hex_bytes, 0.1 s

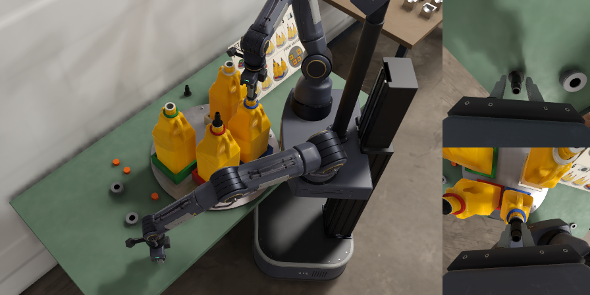R 105 1220 1119, 0 100 0, 45 0 89, 20. L -228 1603 669, 0 100 0, -13 0 99, 42. Base. Camera 1620, 0 81 58, 100 0 0

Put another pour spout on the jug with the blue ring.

7F97F5819800800800FFF8008008008008008009E8800800800
